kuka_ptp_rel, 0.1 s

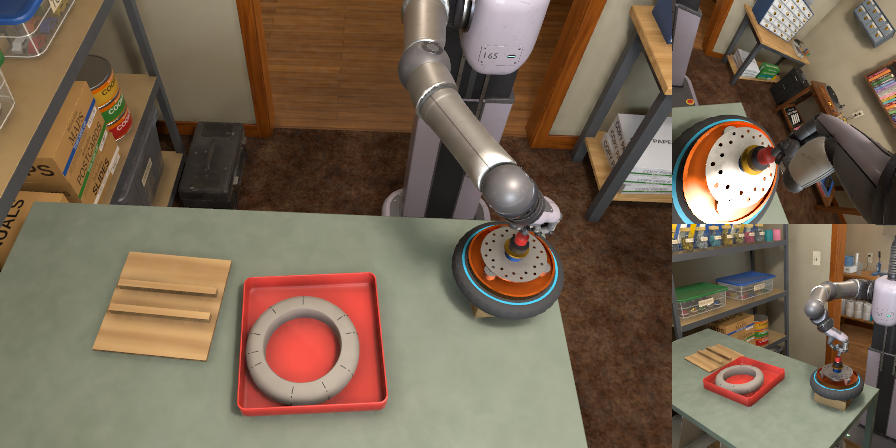R joints 100 12 77 40 -38 -90 -88, 569 -3 200, 0 0 -100, -42 91 0, 0, tips 18 38 68, 15 41 105, 5 37 62, -8 34 56. Torso joints 829. Base. Camera 1128 -301 984, -58 -3 -81, -5 100 0

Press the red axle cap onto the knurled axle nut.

PTP_REL {A1 -0.21, A2 -0.20, A3 -0.07, A4 -0.42, A5 0.01, A6 -0.03, A7 -0.25}
